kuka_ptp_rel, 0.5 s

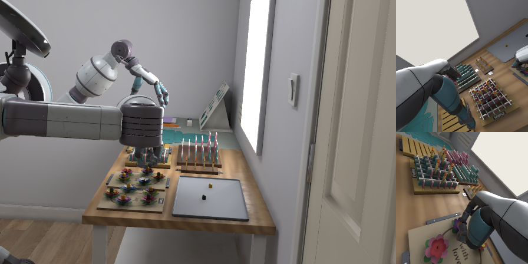R joints 127 2 -95 109 54 -70 69, 550 336 37, 0 0 -100, 70 71 0, 0, tips 25 44 133, 27 71 135, 9 56 78. L joints 23 67 58 117 79 -101 7, 501 623 242, 0 0 -100, -100 0 0, 119, tips 21 14 152, 30 -130 154, 6 -130 154. Torso joints 272. Camera 742 -1548 538, -1 98 -18, 100 2 7

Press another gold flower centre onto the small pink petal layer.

R: PTP_REL {A1 -0.63, A2 -0.11, A3 -0.45, A4 -0.16, A5 -0.75, A6 0.19, A7 0.15}
R: SET_thumb({thumb_x 0.2, thumb_y 5.4, thumb_z -2.7})
R: SET_index({index_x 0.9, index_y -4.9, index_z -2.2})
R: SET_middle({middle_x 0.0, middle_y 0.0, middle_z 1.1})
L: PTP_REL {A1 -0.02, A2 0.02, A3 -0.08, A4 -0.10, A5 -0.02, A6 0.08, A7 -0.05}
